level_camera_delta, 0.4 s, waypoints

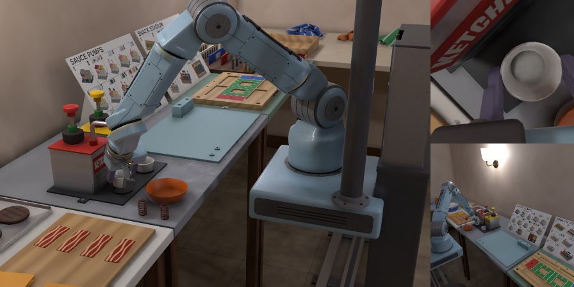R -270 644 1345, -30 88 37, 77 0 64, 54. Base. Camera 688, 0 38 93, 100 1 0

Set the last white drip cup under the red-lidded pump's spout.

R500516500500500500498 B500500500
